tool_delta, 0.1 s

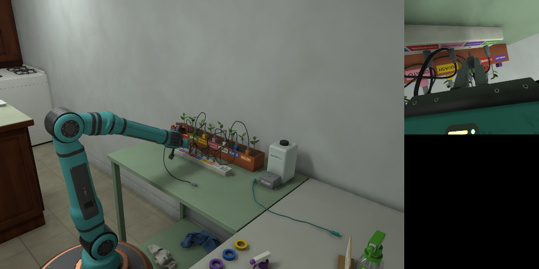R -100 740 1677, 20 51 84, -97 -1 23, 12. Base. Camera 816, 0 37 93, 100 -1 0

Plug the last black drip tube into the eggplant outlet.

R500500505501499500488
